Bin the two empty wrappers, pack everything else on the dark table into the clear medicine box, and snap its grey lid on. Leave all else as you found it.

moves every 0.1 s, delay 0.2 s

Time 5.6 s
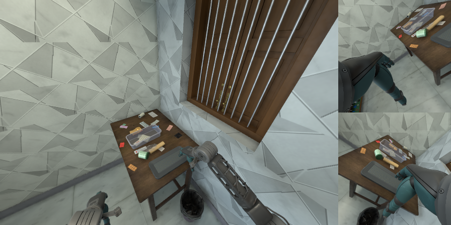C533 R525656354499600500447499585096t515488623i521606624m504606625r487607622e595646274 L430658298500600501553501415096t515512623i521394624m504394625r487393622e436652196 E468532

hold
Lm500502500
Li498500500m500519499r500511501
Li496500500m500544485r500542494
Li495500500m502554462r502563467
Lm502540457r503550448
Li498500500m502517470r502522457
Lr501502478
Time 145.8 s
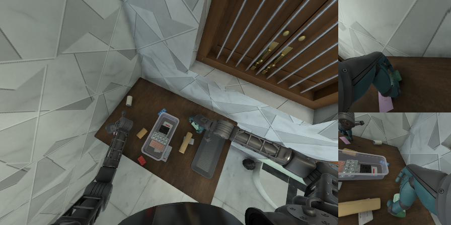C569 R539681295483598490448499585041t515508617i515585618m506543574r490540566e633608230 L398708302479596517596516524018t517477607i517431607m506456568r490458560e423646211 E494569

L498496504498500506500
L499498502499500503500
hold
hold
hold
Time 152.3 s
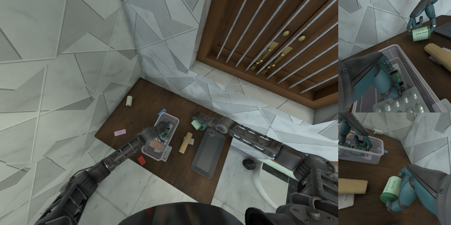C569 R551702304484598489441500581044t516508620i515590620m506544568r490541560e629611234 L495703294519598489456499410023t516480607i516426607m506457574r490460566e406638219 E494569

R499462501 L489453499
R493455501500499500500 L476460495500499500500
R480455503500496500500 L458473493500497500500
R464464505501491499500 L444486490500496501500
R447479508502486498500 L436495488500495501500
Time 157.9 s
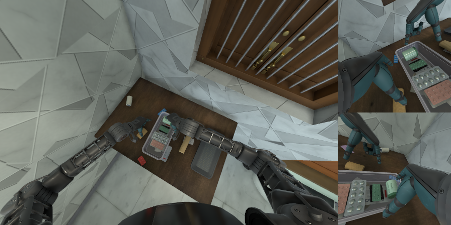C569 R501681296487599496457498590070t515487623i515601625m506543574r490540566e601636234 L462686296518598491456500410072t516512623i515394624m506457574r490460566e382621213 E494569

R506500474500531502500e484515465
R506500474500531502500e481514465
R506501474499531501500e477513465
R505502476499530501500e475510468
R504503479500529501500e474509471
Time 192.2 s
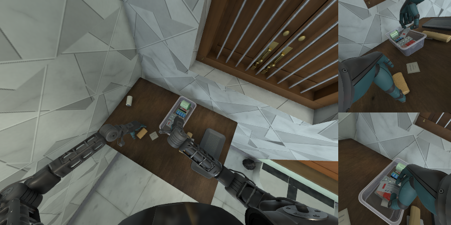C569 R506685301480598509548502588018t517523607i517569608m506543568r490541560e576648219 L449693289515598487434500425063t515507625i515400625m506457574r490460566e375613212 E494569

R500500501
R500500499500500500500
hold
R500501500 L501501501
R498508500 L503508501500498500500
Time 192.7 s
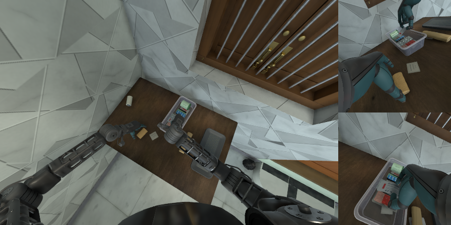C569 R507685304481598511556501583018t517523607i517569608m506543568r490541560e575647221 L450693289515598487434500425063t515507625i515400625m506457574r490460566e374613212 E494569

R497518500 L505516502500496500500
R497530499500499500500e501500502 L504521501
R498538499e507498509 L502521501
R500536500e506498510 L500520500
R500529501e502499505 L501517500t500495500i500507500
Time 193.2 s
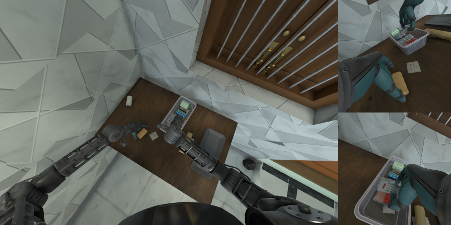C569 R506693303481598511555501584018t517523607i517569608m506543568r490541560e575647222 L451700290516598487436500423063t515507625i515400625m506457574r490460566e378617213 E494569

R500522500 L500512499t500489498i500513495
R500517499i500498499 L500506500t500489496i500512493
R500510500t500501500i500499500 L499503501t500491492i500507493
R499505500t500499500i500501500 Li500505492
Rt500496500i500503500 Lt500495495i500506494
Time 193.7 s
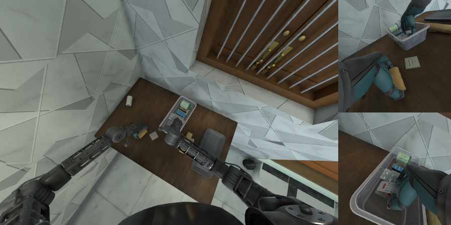C569 R506706303481598511555501584018t517523607i517569608m506543568r490541560e575647223 L451706290516598487436500423046t515496622i515413620m506457574r490460566e380619214 E494569

R500500500t499495500i499505500 Lt500495498i501504500
Ri499505500m500500501r500500501 Lt500493497i501507501m500500498r500500498
Rt500499500m500500504r500499503 Lm500500497r500500497
Rm500500505r500499504 Lm500500497r500500497
Rm500500504r500499504 L500500500m500500497r500500497
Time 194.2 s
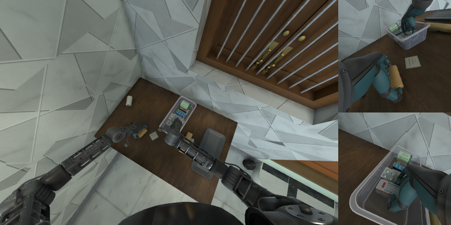C569 R506706303481598511555501584025t516519607i516574608m506543569r490541561e575647223 L451706290516598487436500423041t516491616i515413616m506457573r490460565e380619214 E494569

Lt499496499m500500497r500499498
Rm500500501 Lr500499498
Rm500500501r500500501 Lm500499498
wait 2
R500491500 L500499500
R500480500 L500497500
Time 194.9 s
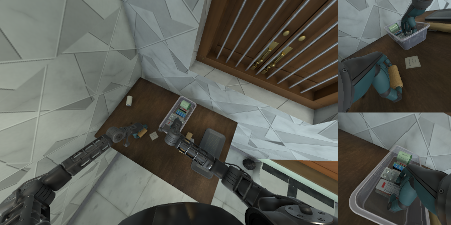C569 R506706303481598511555501584025t516519607i516575608m506543574r490540566e575647223 L451706290516598487436500423041t516490615i515413616m506456568r490459560e380619214 E494569

R500466501 L500489500
R500458500e504499504 L500479500
R502453499e506498505 L500465501
R506455498499498500500e510497504 L502455502
R514468498500489500500e525494502 L510452508500499500500
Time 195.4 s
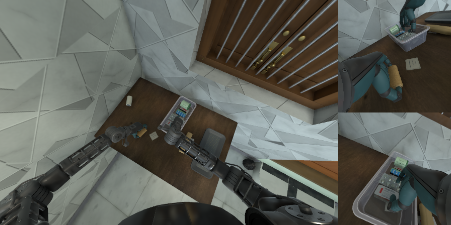C569 R506690303481598511555501584025t516519607i516575608m506543574r490540566e577647224 L451698290515598487436500423041t516490615i515413616m506456568r490459560e377616213 E494569

R520483496500478499500e543490501 L520458514
R527494494500472499500e557483500 L536471525500498500500
R530497493500470499500 L548485532499498500500
R531500493500470500500 L555495537500497500500
R532500493500469500500 L556499538500497500500
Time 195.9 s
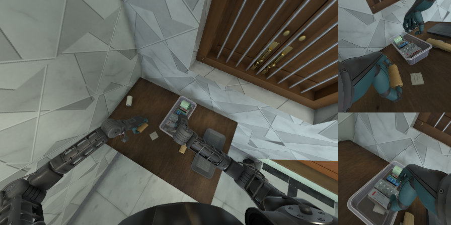C569 R514681301479598505528501596025t516519607i516575608m506543574r490540566e598640225 L461681297515598488438500422041t516490615i515413616m506456568r490459560e381618220 E494569

R531500493500470500500 L555501537500497500500
R531500493500470500500 L554500538500497500500
R530500494500470500500 L554500538
R530499494500471500500 L554500537501498500500e551504537
R524499495500477500500 L553500536501497500500
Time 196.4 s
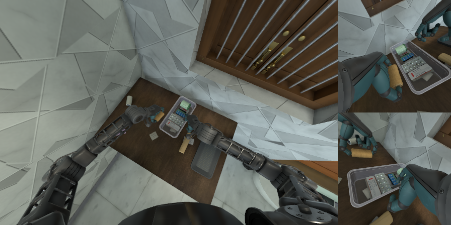C569 R530681297480598495476500597025t516519607i516575608m506543574r490540566e625620227 L488681316516598487442499419041t516490615i515413616m506456568r490459560e405628239 E494569

R517500496499484500500 L548499534501497500500
R508501497499491500500 L538499526
L525500518501499500500
L512501508
hold
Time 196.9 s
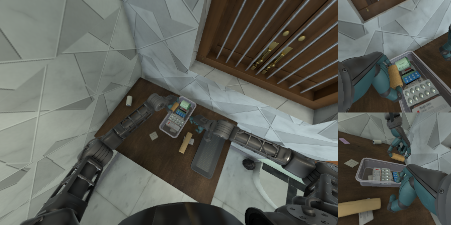C569 R539681294483598490448500585025t516519607i516575608m506543574r490540566e633608230 L511680332517598488444500417041t516490615i515413616m506456568r490459560e427627253 E494569

L500500500
hold
hold
L502511500
L503523500
L504534500
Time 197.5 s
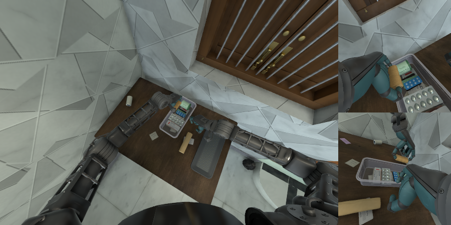C569 R539681294483598490448500585025t516519607i516575608m506543574r490540566e633608230 L514681333517598489445500417041t516490615i515413616m506456568r490459560e429627253 E494569

L502537500
L501532500
L500523500
L500512500t500499503i500505503m500501501r500500501
L499506500t502504507i500499508m500501504r500501504
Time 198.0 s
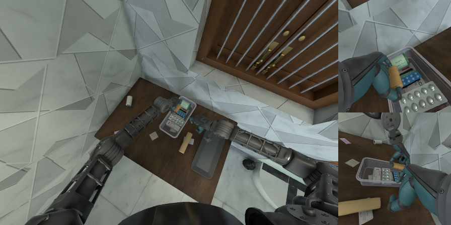C569 R539681294483598490448500585025t516519607i516575608m506543574r490540566e633608230 L515697333517598489445500417041t516490615i515413616m506456568r490459560e436629252 E494569

Lt500506508i500496509m500500506r500501505
Lt500506506i501495506m500500505r500501504
Lr500500502
hold
Lt499500500
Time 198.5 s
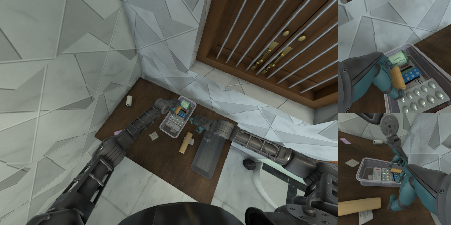C569 R539681294483598490448500585025t516519607i516575608m506543574r490540566e633608230 L515699333517598489445500417053t516499625i515406626m506457574r490460566e436629252 E494569

hold
hold
hold
hold
R490500499t501505500i501495500 L500490500
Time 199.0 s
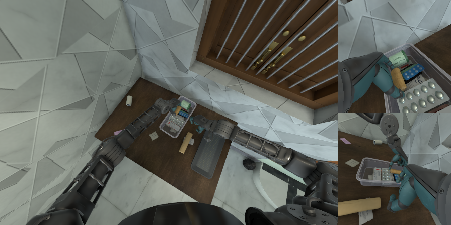C569 R539681294483598490448500585025t516519607i516575608m506543574r490540566e633608230 L515699333517598489445500417053t515499625i515406626m506457574r490460566e436629252 E494569

R478501497 L500478500
R459502495i500495500 L499463501
R447504493t500501500i500497500e467539508 L496457502t500508500i500494500e482492506
R438504492e458543509 L483464504500498500500t500510499i500491499
R435504492501501500500t499498499i500499499e452542509 L466479508500494500500
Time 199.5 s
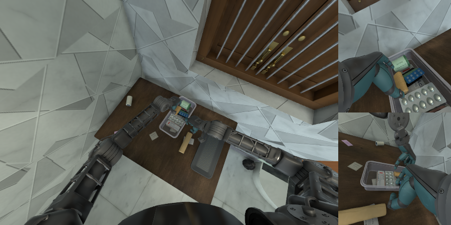C569 R525682292483598489448500585018t517524607i517569608m506543574r490540566e624619232 L514686333517598489445500416056t515502625i515404626m506457574r490460566e431628253 E494569

R433504491t500501499i501497499m500500498r500501498 L449493510499491500500
R433504490t500500499i500499500m500501500r500501500 L439499512499489500500
R434503491t500502500i500498500m500500498r500500498 L433500514500489500500
R435504492500501500500i499501500m500500501r500499501 L432500515500488500500
R440507492i500501500 L433500514500488500500
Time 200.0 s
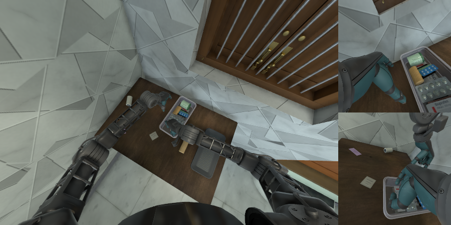C569 R492683288483598490448499586017t517524606i517567607m506544573r490541565e598637236 L490681339518598491458500409067t515509624i515397625m506457574r490460566e416626249 E494569

R449512493e454512504 L433501514500488500500
R468525495e471507501 L433500514500489500500
R486536498 L433500515500489501500
R498537499 L434500514500488501500
R500529499 L434501514500488500500
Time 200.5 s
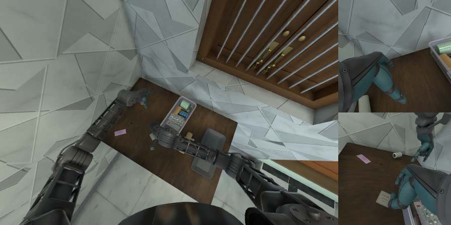C569 R471695285483598490449500586016t517525606i517568607m506543574r490540566e578644236 L453681347519598496479500402067t515509624i515397625m506457574r490460566e402623243 E494569

R500516500 L433501514500488500500e482489496
L434502514500488500500
L444511512500490501500
L458522508500493500500
L478528504500496500500
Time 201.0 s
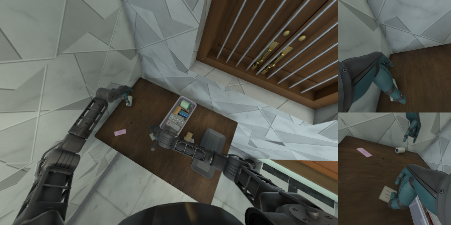C569 R471700285483598491449499586016t517525606i517568607m506543574r490540566e577644235 L424682353520598499497500400067t515509624i515397625m506457574r490460566e395619242 E494569

L492526501
L500516500
hold
hold
L500500500
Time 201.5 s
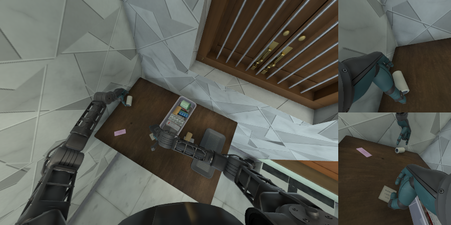C569 R471700285483598491449499586016t517525606i517568607m506543574r490540566e577644235 L418692354520598500500500400067t515509624i515397625m506457574r490460566e398620244 E494569

hold
R499505499
R496514499
R495521498500501500500
R496523498
R498521499
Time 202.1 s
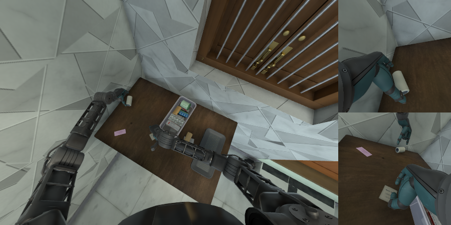C569 R470704285483598491449499586016t517525606i517568607m506543574r490540566e575645234 L418692354520598500500500400067t515509624i515397625m506457574r490460566e398620244 E494569

R500519500
R500515500
R500509500
R501505500t500505501i500496501
R501504499500500500500t500500501
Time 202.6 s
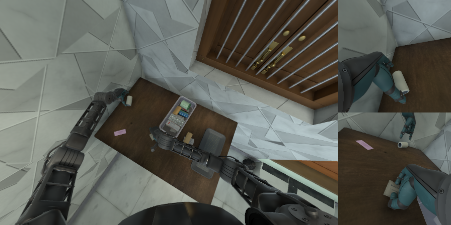C569 R469712285482598491450499586015t517525606i517567607m506543574r490540566e572645233 L418692354520598500500500400067t515509624i515397625m506457574r490460566e398620244 E494569

Rt500499501i500496501
R501505499i500496501
Ri501496501
Ri500496501
R502506497i501495501
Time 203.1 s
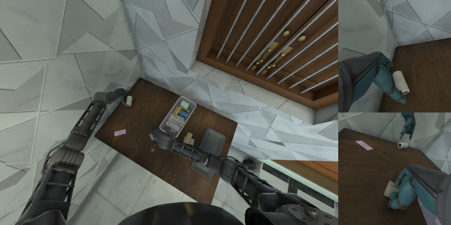C569 R469712285482598491450498586013t517525606i518563607m506543574r490540566e572645233 L418692354520598500500500400067t515509624i515397625m506457574r490460566e398620243 E494569

Ri500495500
Ri500496501
Ri500496501
Ri500496501
Ri500496501
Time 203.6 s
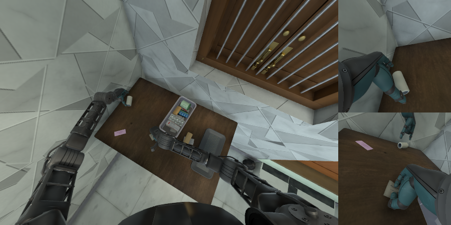C569 R469712285482598491450499586009t517525605i519556607m506543574r490540566e572645233 L418692354520598500500500400067t515509624i515397625m506457574r490460566e398620243 E494569

Ri500496500
Rt500502501i500499500
Rt501505500i501498499m500500498r500501498
Rt501506499i501497498m500500497r500500497
Rt501505500m500500497r500500497
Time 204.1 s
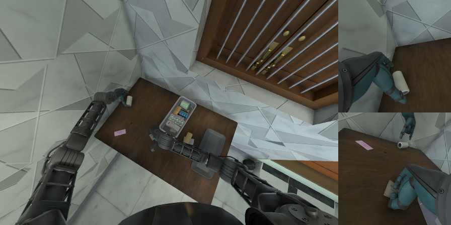C569 R469712285482598491450499586006t517527605i519551607m506543574r490540566e572645233 L418692354520598500500500400067t515509624i515397625m506457574r490460566e398620244 E494569

Rt500503500i500496499m500500497r500500497
Rt500505500i500495499m500500497r500500497
Rt500507499i501493497m500500497r500500497
Rt501508498i502493496m500500497r500500497
Rt501508497i502492495m500500497r500501497
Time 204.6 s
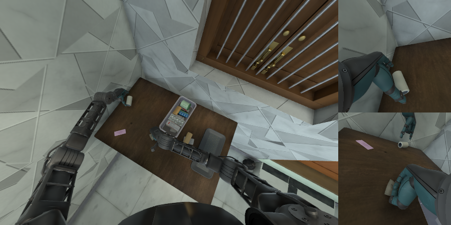C569 R469713285482598491450499586000t518535604i520547605m506543568r490540560e572646233 L418692354520598500500500400067t515509624i515397625m506457574r490460566e398620244 E494569

Rt500508497m500500497
Rm500500497r500501498
Rt501508497m500501498r500501499
Rr500501499
Rm500501499r500501499
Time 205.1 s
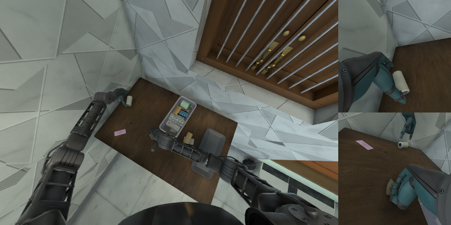C569 R469713285482598491450499586000t518536604i520546605m506544564r490541557e572646233 L418692354520598500500500400067t515509624i515397625m506457574r490460566e398620243 E494569

Rr500501499
hold
hold
hold
hold
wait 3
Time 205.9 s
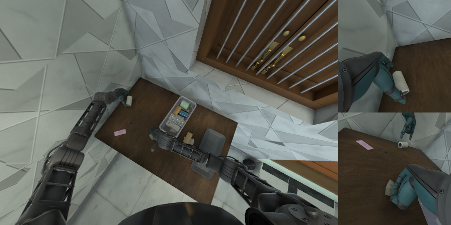C569 R469713285482598491450499586000t518537604i520546605m507545563r490543555e572646233 L418692354520598500500500400067t515509624i515397625m506457574r490460566e398620243 E494569

hold
hold
hold
hold
hold
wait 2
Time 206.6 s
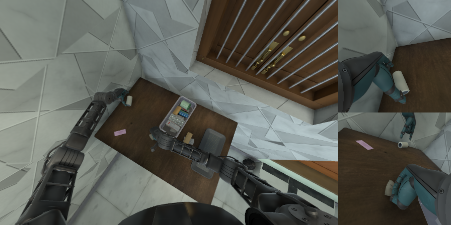C569 R469713285482598491450499586000t518537604i520546605m507545563r490543555e572646233 L418692354520598500500500400067t515509624i515397625m506457574r490460566e398620243 E494569

hold
hold
hold
hold
hold
hold
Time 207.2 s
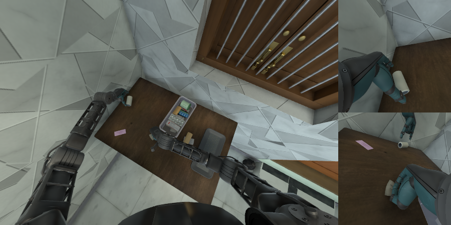C569 R469713285482598491450499586000t518537604i520546605m507545563r490543555e572646233 L418692354520598500500500400067t515509624i515397625m506457574r490460566e398620243 E494569

hold
hold
hold
hold
hold
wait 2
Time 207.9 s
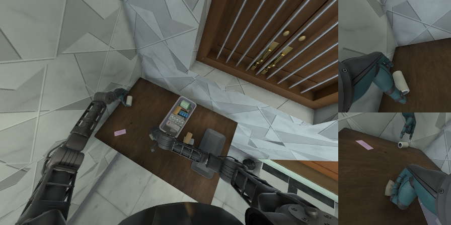C569 R469713285482598491450499586000t518537604i520546605m507545563r490543555e572646233 L418692354520598500500500400067t515509624i515397625m506457574r490460566e398620243 E494569

hold
hold
hold
hold
hold
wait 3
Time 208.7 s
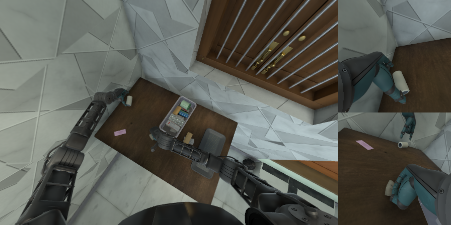C569 R469713285482598491450499586000t518537604i520546605m507545563r490543555e572646233 L418692354520598500500500400067t515509624i515397625m506457574r490460566e398620243 E494569

hold
hold
hold
hold
hold
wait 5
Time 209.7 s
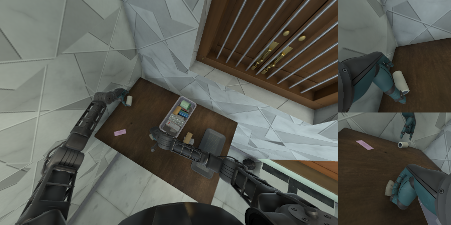C569 R469713285482598491450499586000t518537604i520546605m507545563r490543555e572646233 L418692354520598500500500400067t515509624i515397625m506457574r490460566e398620243 E494569

hold
hold
hold
hold
hold
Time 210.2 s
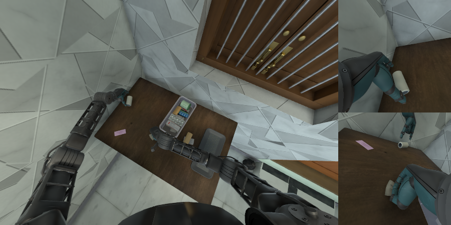C569 R469713285482598491450499586000t518537604i520546605m507545563r490543555e572646233 L418692354520598500500500400067t515509624i515397625m506457574r490460566e398620243 E494569

hold
hold
hold
hold
hold
hold
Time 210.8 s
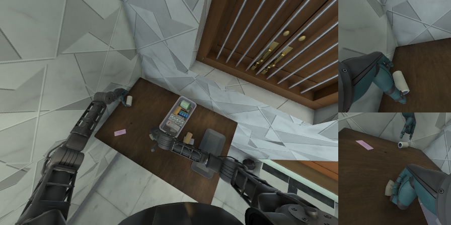C569 R469713285482598491450499586000t518537604i520546605m507545563r490543555e572646233 L418692354520598500500500400067t515509624i515397625m506457574r490460566e398620243 E494569

hold
hold
R502500499
R502496499
R502492500
R500487500e504498504
